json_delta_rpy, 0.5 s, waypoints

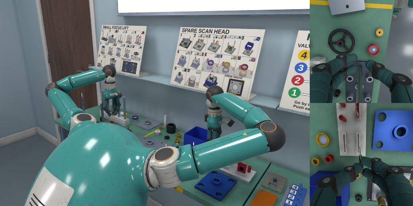R 472 -228 129, 8 -7 -99, -100 -4 -8, 0, tips 0 -7 145, 12 7 147, -12 8 146. L 373 354 156, 0 -1 -100, -100 2 0, 14, tips 0 16 146, 12 -15 147, -12 -15 147. Base. Camera -410 -595 651, 73 59 -34, 63 -77 0

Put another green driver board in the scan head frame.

{"right": {"position": {"x": -113.8, "y": 65.6, "z": 34.5}, "rotation": {"roll": 1.6, "pitch": 2.8, "yaw": 2.9}, "thumb": {"thumb_x": 0.0, "thumb_y": 12.4, "thumb_z": -6.2}, "index": {"index_x": 0.0, "index_y": -10.4, "index_z": -4.7}, "middle": {"middle_x": 0.0, "middle_y": -8.2, "middle_z": -4.2}}, "left": {"position": {"x": -0.3, "y": -0.2, "z": -0.2}, "thumb": {"thumb_x": 0.0, "thumb_y": 0.1, "thumb_z": 0.0}, "index": {"index_x": 0.0, "index_y": -0.1, "index_z": 0.0}, "middle": {"middle_x": 0.0, "middle_y": 0.5, "middle_z": -0.1}}, "base": {"forward": -0.1, "left": 0.1, "turn_left": 0.0}}
